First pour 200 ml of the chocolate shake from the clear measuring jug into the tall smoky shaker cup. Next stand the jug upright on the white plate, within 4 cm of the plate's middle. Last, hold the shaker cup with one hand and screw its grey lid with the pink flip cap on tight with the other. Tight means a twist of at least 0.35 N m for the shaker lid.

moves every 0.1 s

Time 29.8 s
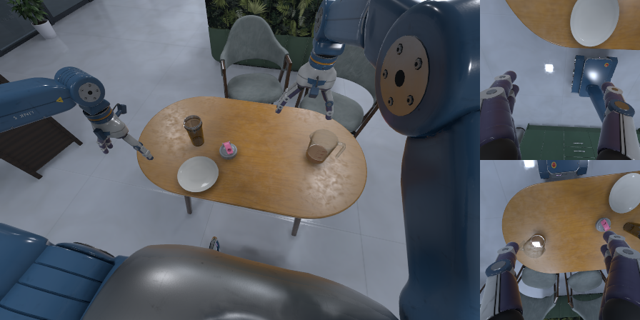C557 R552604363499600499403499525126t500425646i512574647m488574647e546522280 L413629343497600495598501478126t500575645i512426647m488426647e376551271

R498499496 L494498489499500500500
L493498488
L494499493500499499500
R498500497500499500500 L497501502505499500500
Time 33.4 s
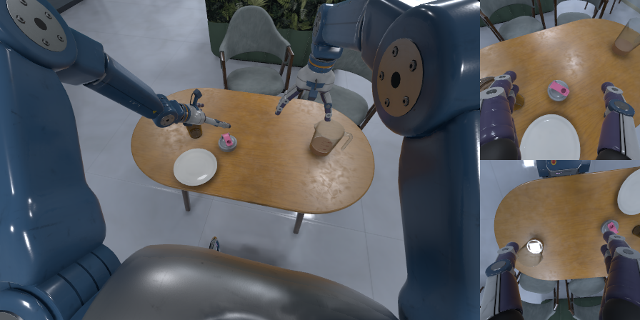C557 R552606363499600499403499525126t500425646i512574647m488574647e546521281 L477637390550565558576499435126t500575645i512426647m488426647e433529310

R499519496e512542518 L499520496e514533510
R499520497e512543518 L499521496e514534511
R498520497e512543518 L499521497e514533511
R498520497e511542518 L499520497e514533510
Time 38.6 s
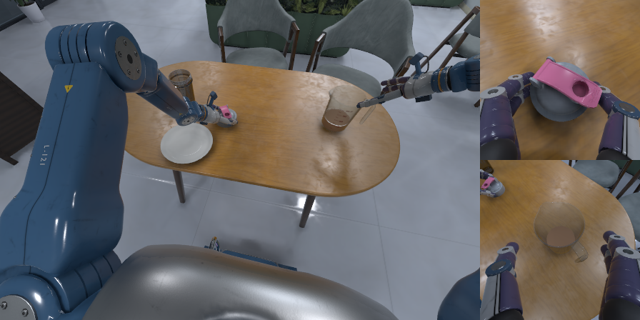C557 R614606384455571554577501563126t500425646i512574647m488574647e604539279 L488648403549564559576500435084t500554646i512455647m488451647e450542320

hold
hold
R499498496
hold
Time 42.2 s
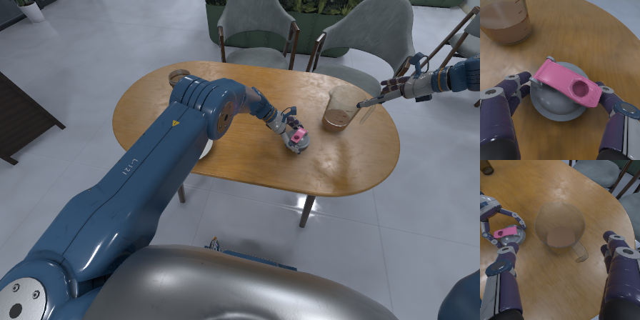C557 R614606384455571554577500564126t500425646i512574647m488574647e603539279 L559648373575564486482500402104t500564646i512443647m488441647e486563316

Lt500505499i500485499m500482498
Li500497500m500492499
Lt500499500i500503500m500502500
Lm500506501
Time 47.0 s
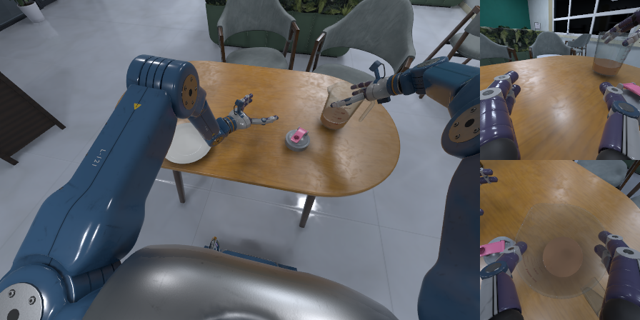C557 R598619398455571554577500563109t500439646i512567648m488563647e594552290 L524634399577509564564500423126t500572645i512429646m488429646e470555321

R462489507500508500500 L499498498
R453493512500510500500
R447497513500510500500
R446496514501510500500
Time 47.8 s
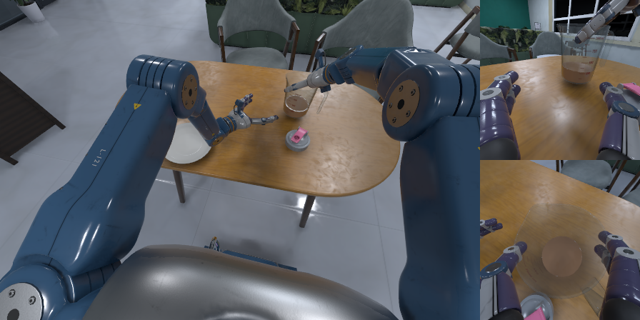C557 R562617411471572564591500541109t500439646i512567648m488563647e567543295 L524634399577510564564500423126t500572645i512429646m488429646e470555321

R455501509500508501500
R468504504500506501500
R478507500501504500500
R489508496501502500500i500477504
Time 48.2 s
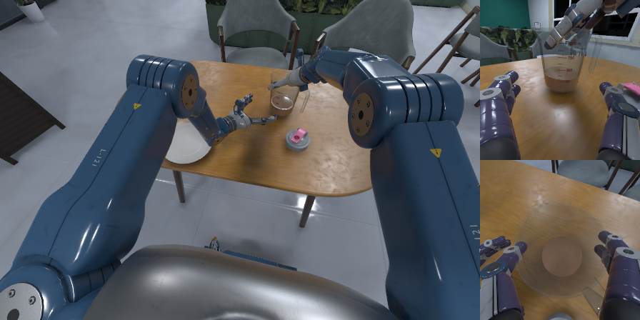C557 R547620417478572566595500531109t500439646i512567648m488563647e557548297 L524634399577510564564500423126t500572645i512429646m488429646e470555321

R495507494
R499503493
R499501492t500529501i500483504m500471502
R499499492t500510502i500494502m500490502
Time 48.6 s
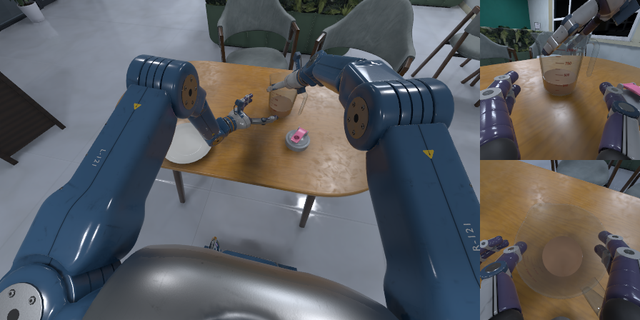C557 R547622417478572566595500531110t500438646i512567647m488563647e556550298 L524634399577509564564500423126t500572645i512429646m488429646e470555321

Rt500499500i500501500m500501500
Rt500497500i500503500m500503500
Rt500496500i500502501m500505500
R498499492t500491501i500503501m500510500
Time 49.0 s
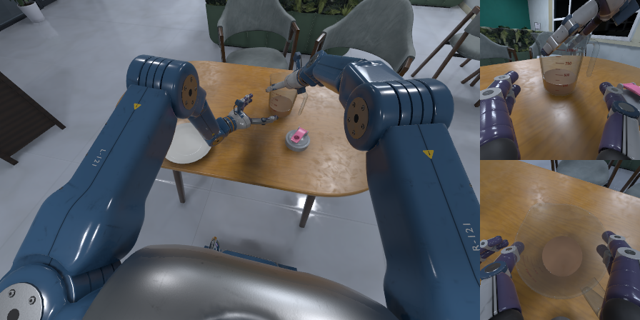C557 R547622417478572566595500531120t500433646i512572647m488568647e557550298 L524634399577509564564500423126t500572645i512429646m488429646e470555321

Rt500489499i500502500m500508500
Rt500491499i500501500m500504500
hold
Rt500499500
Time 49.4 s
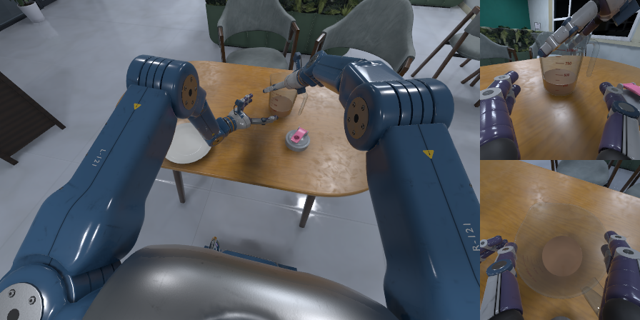C557 R547623417478572566595500531126t500423645i512575646m488574647e557550298 L524634399577509564564500423126t500572645i512429646m488429646e470555321

Rt500502500
hold
hold
R499495490i500498501
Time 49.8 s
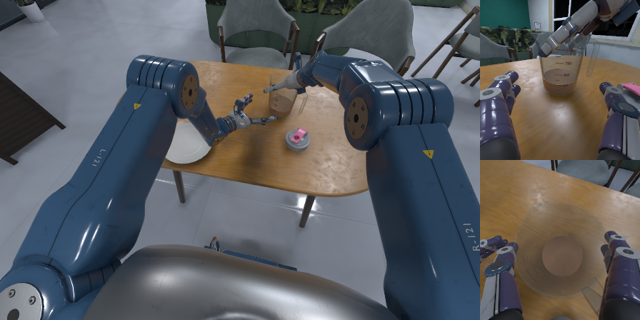C557 R547623417478572566595500531126t500425645i512575646m488574647e557550298 L524634399577509564564500423126t500572645i512429646m488429646e470555321

R501490486
R503481479i500498501
R505473472t500501500m500499500 L501498498
R507466467500497499500 L507499503
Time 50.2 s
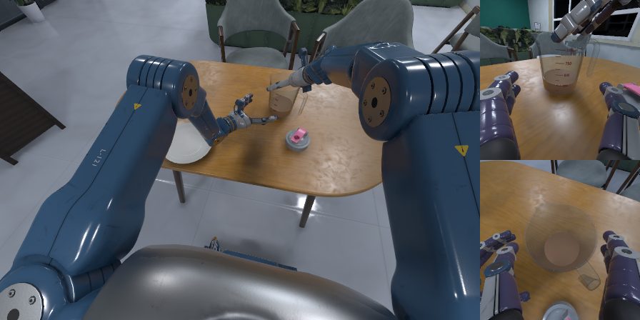C557 R549615410478572566595500531126t500426645i512573647m488573647e556540294 L525634399577509564564500423126t500572645i512429646m488429646e470555321

R507464467500494498500 L515500509
R507466470499488495500i500499499 L525502517
R506472475498482493500t500501501i500500499 L532502522
R505478479497476490500t500505502i500497501m500497501 L533503523
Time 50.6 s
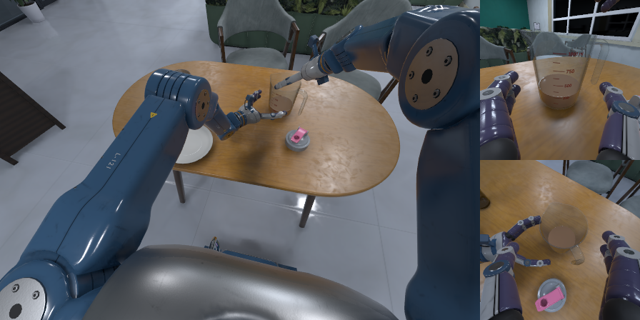C557 R553602400473574561588493548126t500426646i512572647m488573647e557526286 L535635408577509563564500423126t500572645i512429646m488429646e475562321

R504483481497472488500t500502500i500499500m500498500 L531502520
R503487482497470486500t500506502i500495502m500496502 L525501515
R503490482497471487500t500500499i500499499m500499499 L517500510
R503493482497471487500t500506501i500496501m500496501 L512499506
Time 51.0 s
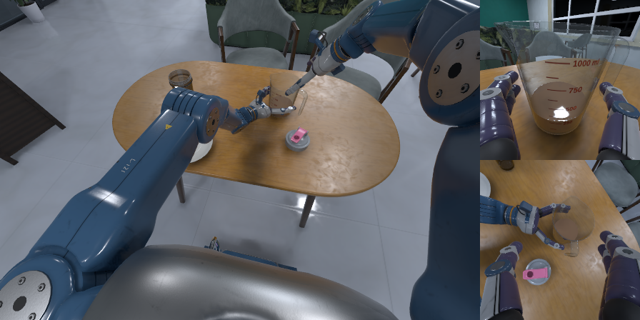C557 R554597393465582545558481579121t500431647i512569648m488569648e562525285 L545636415577509563564500423126t500572645i512429646m488429646e479571321

R503497482498471487500t500499499i500500499m500500499 L508499502t500494500i500507500m500507500
R503501482498471487500t500505501i500496501m500497501 L504498498t500487500i500513500m500513500
R502503482497471488500t500498499i500500499m500500499 Li500509500m500512500
R502507482497471487500t500504501i500498501m500498501 Lt500491500i500498501m500512500
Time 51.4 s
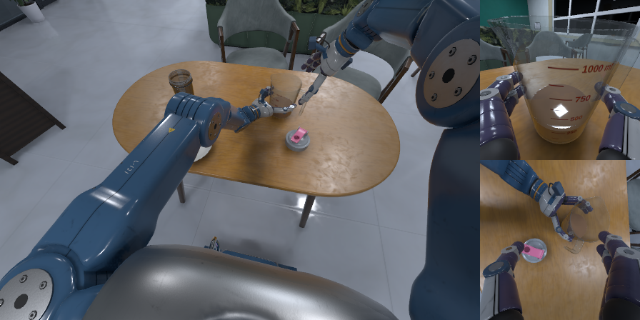C557 R556598388466589530523477594116t500434647i512567648m488567648e564528287 L546636416576509564564500423109t500564645i512436646m488438646e480574320

R502511482497472487500t500498499i500501499m500500499 Lt500498502i500507502m500504501
R501515481497472487500t500504500i500498500m500498500 Lt500482504i500521503m500516503
R500517481497472487500t500498499i500500499m500500499 Lt500466502i500533501m500528502
R501521481498471487500t500505501i500497501m500498501 Lt500459500i500532501m500532501
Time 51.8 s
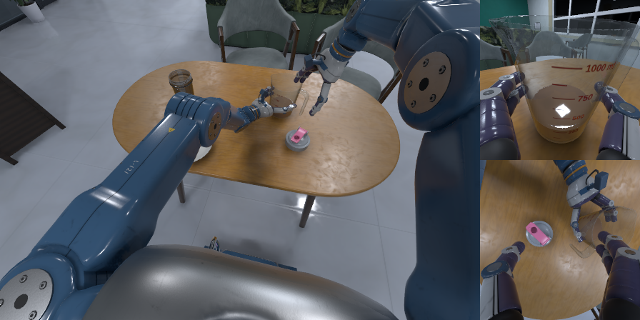C557 R557605381476596513475481595114t500434646i512566647m488566647e562531290 L546636416576510564564500423106t500564646i512439647m488441647e480574320

R501524481498471488500t500498499i500502499m500502499 Lt500457498i500533500m500532499
R501528481497471487500t500503500i500498500m500498500
R501530482497472487500t500507501i500494501m500494501 Lm500532499
R501531483498475488500t500498499i500500499m500500499 Lt500459498
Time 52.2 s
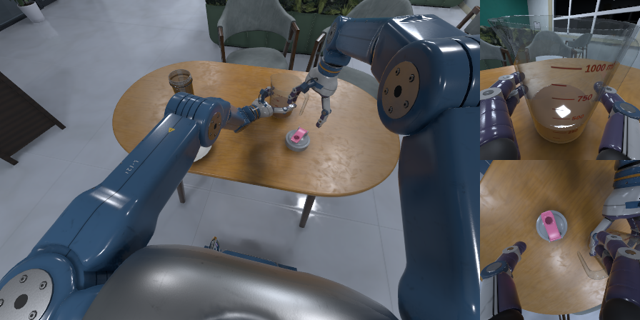C557 R559617375491600502437492577107t500439647i512563648m488563648e558534291 L546636416577510564564500423106t500563646i512439647m488441647e480574320

R501528485499478490500i500502499
R500520489499484493500
R499514491499490495500
R499506494500495498500
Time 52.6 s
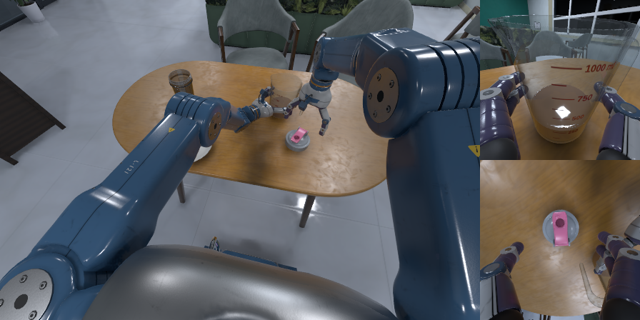C557 R559625371500600500423500563115t500433645i512566646m488566646e554535292 L546636416576510564564500423106t500563646i512439647m488441647e480574320

R499501496500498499500
hold
hold
R498499497
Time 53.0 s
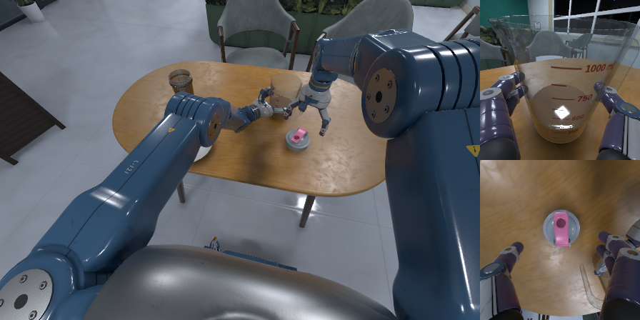C557 R560625371500600500422500563116t500433645i512566646m488566646e554536292 L546636416576510564564500423106t500563646i512439647m488441647e480574320

hold
L499498496
R498499498
hold
